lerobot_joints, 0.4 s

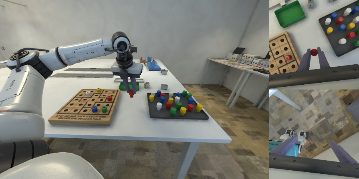R joints 2 139 25 95 -36 104 -158, 328 -339 275, 0 0 -100, 0 -100 0, 128. L joints 143 71 -123 108 -86 90 57, 464 412 116, 32 13 -94, 42 -91 1, 26. Torso joints 378. Base. Head 45 28. Camera 135 64 375, 63 62 -46, 70 -71 0
{"right_j1.pos": 2.4, "right_j2.pos": 139.3, "right_j3.pos": 24.7, "right_j4.pos": 94.6, "right_j5.pos": -36.3, "right_j6.pos": 104.4, "right_j7.pos": -157.7, "right_grip.pos": 100, "left_j1.pos": 143.0, "left_j2.pos": 70.6, "left_j3.pos": -123.2, "left_j4.pos": 107.8, "left_j5.pos": -86.3, "left_j6.pos": 90.4, "left_j7.pos": 57.3, "left_grip.pos": 20, "t1.pos": 377.6, "forward.pos": 0.0, "left.pos": 0.0, "turn_left.pos": 0.0, "pan.pos": 44.6, "tilt.pos": 27.7}

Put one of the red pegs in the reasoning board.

{"right_j1.pos": 2.4, "right_j2.pos": 139.4, "right_j3.pos": 24.7, "right_j4.pos": 94.6, "right_j5.pos": -36.3, "right_j6.pos": 104.4, "right_j7.pos": -157.7, "right_grip.pos": 100, "left_j1.pos": 144.7, "left_j2.pos": 85.7, "left_j3.pos": -118.3, "left_j4.pos": 102.8, "left_j5.pos": -95.5, "left_j6.pos": 101.3, "left_j7.pos": 46.6, "left_grip.pos": 14, "t1.pos": 377.5, "forward.pos": 0.0, "left.pos": 0.0, "turn_left.pos": 0.0, "pan.pos": 44.6, "tilt.pos": 27.7}
